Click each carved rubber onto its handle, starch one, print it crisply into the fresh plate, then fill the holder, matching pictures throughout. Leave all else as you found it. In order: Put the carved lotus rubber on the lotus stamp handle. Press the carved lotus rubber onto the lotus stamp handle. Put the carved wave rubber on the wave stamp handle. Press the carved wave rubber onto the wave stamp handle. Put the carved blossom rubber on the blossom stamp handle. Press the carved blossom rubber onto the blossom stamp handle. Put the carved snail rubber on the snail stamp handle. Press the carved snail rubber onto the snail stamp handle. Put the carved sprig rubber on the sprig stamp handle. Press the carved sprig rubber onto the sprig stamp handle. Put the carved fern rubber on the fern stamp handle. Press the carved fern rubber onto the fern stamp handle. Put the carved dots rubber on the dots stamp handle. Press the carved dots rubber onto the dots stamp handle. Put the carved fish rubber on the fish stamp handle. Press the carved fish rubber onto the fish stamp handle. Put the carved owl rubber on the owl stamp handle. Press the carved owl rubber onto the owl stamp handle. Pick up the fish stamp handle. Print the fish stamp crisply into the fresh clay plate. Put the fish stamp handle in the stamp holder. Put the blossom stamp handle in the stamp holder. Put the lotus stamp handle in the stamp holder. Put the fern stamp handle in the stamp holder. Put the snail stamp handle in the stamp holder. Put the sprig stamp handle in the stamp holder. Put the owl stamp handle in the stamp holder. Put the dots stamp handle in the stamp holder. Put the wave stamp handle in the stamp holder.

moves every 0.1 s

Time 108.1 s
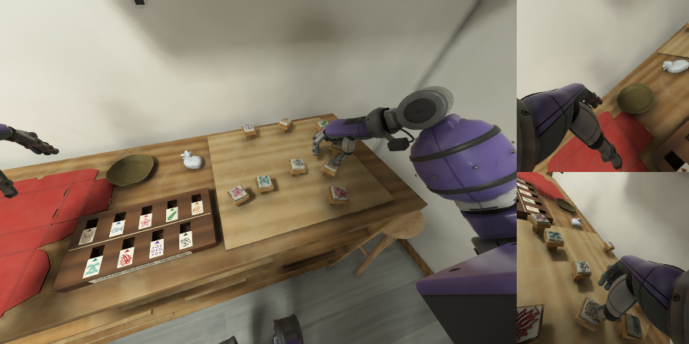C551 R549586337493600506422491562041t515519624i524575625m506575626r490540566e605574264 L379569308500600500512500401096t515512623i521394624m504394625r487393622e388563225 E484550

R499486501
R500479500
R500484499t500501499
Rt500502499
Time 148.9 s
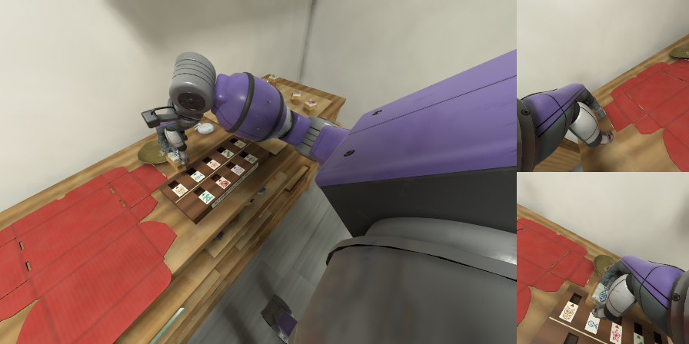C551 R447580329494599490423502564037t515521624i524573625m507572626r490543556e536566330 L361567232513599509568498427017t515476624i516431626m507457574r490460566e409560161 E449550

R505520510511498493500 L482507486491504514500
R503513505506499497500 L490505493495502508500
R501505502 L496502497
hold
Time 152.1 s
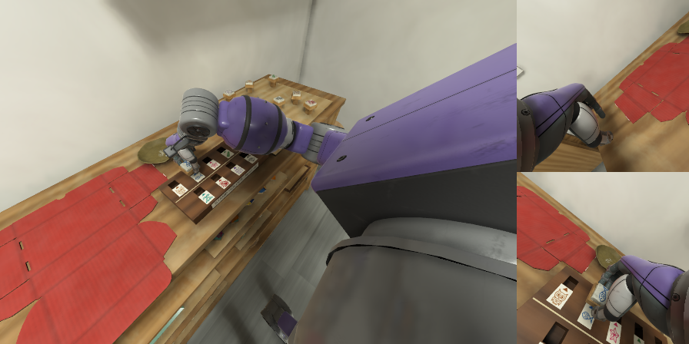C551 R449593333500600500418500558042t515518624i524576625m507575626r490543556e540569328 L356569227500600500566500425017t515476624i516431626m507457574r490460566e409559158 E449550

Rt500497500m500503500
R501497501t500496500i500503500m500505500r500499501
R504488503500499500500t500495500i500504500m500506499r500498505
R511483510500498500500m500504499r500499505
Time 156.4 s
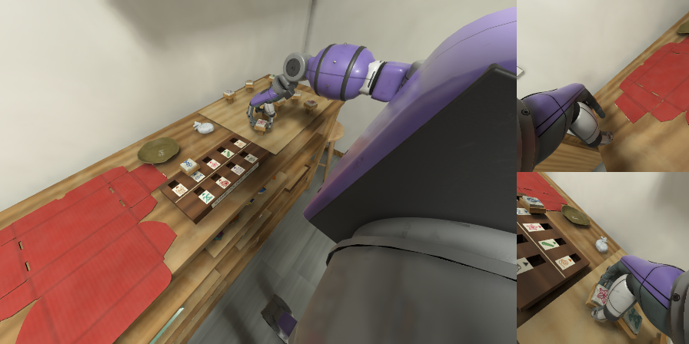C551 R502592385500600500407500536040t515518625i524572626m507573625r490541566e578536327 L356569227500600500566500425017t515476624i516431626m507457574r490460566e409559158 E449550

Rt502521496i499493499m499494498r500500497
R500498500t502521495i499491498m499492497
R498490498t501521495i499488498m500489497r500500497
R494481495500501500500i499488497r500500497
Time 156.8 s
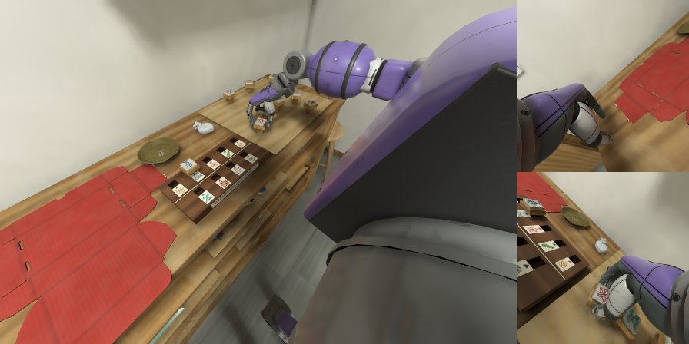C551 R501590384500600500407500536037t515521624i524572626m506573625r490541562e578535327 L356568227500600500566500425017t515476624i516431626m507457574r490460566e409559158 E449550

R484480485500504500500
R472483475500506500500r500500497
R463491467499507500500
R459495463499507500500
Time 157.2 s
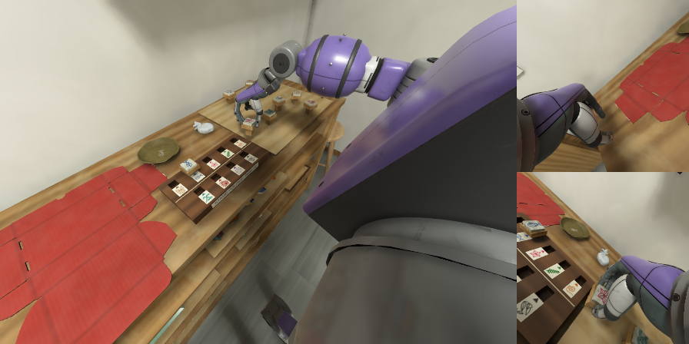C551 R492584375500600500410500543037t515520624i524571625m507572625r490541559e577536328 L356568227500600500566500425017t515476624i516431626m507457574r490460566e409559158 E449550

R457497461500508500500t502521495r500501498
R457497461500509500500
R458497462500509501500t502517496i499489498m500491497r500501498
R459497463500508501500
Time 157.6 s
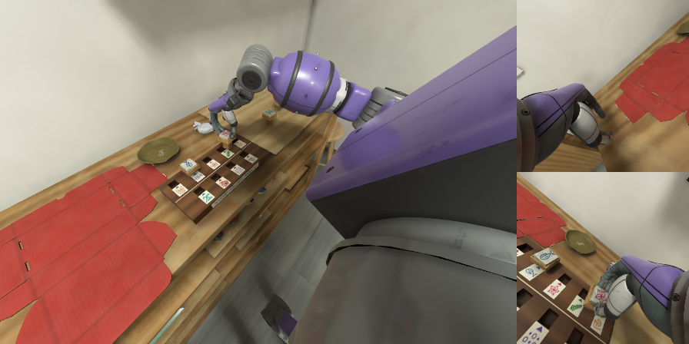C551 R472583357500600500416500555029t515525624i524568625m507569625r490542557e566550330 L356569227500600500566500425017t515476624i516431626m507457574r490460566e409559158 E449550

R462497466500507500500
R465498469500506500500i499491497r500501499
R474503477500505500500
R484509484500503500500
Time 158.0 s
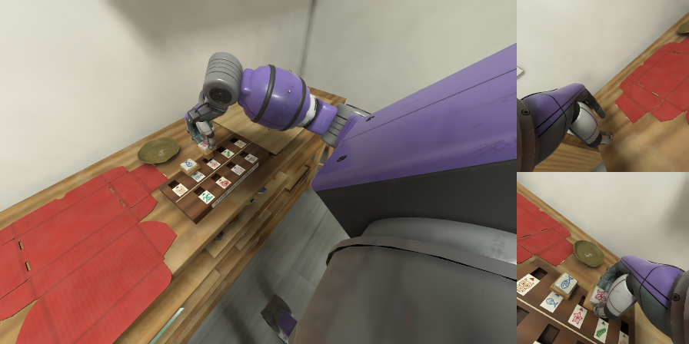C551 R460583347500600500421500561029t515524624i524568625m507568625r490543556e551560332 L356569227500600500566500425017t515476624i516431626m507457574r490460566e409559158 E449550

R493508492
hold
hold
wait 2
R500500500500501500500
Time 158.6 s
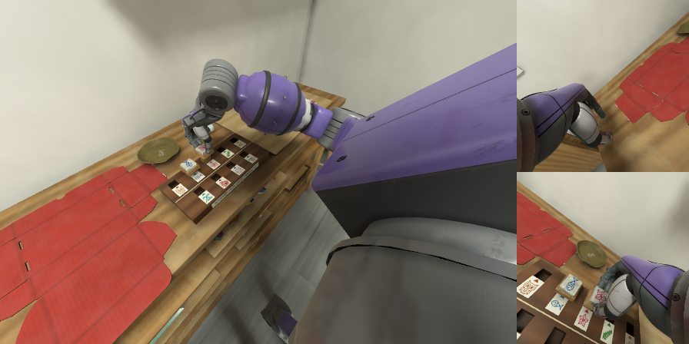C551 R458585345500600500421500562029t515524624i524568625m507568625r490543555e549562331 L356569227500600500566500425017t515476624i516431626m507457574r490460566e409559158 E449550

hold
R500500500
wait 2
R500499500
R500497500
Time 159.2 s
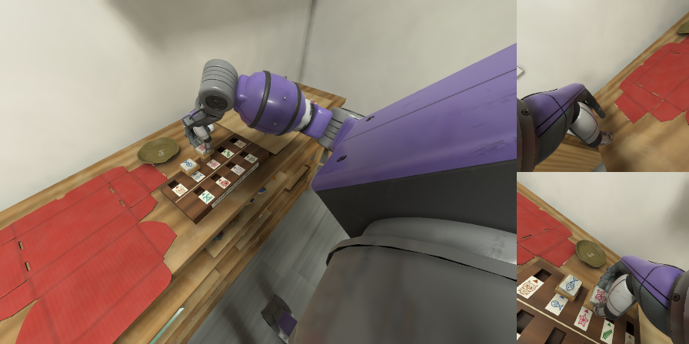C551 R458585345500600500422500562029t515524624i524568625m507568625r490543555e549562331 L356569227500600500566500425017t515476624i516431626m507457574r490460566e409559158 E449550

R499497500502501499500
R499497500505501498500
R499498499506502497500
R499499499506502498500
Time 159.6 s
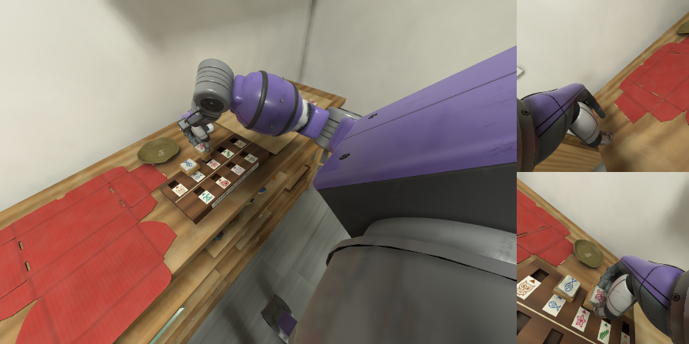C551 R458584345503600506423498564029t515524624i524568625m507568625r490543555e547562332 L356569227500600500566500425017t515476624i516431626m507457574r490460566e409559158 E449550

R499500499504502499500
hold
hold
hold
R500501500
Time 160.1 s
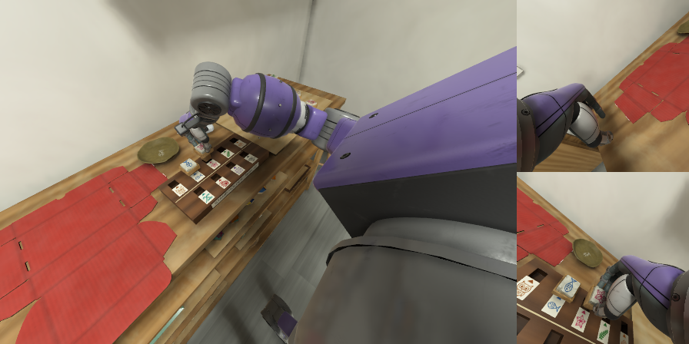C551 R458584345503600509424497565029t515524624i524568625m507568625r490543555e546562331 L356568227500600500566500425017t515476624i516431626m507457574r490460566e409559158 E449550

R500503500500501499500
R500505500500502499500
R500505500t503518495m499492497
R500506500
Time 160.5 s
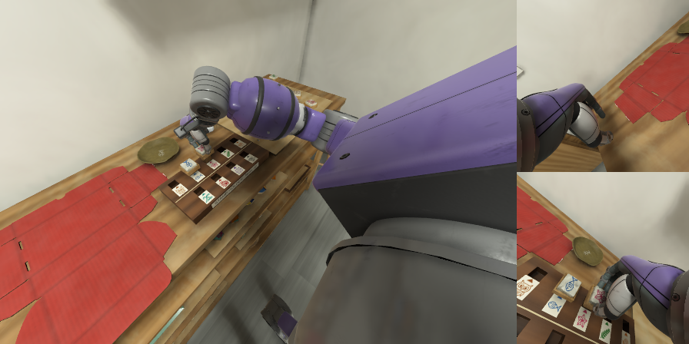C551 R458585345504600509425498566029t515524624i524568625m507568625r490543555e545563331 L356569227500600500566500425017t515476624i516431626m507457574r490460566e409559158 E449550

R500506500
R500506500
R500506500
R500506500
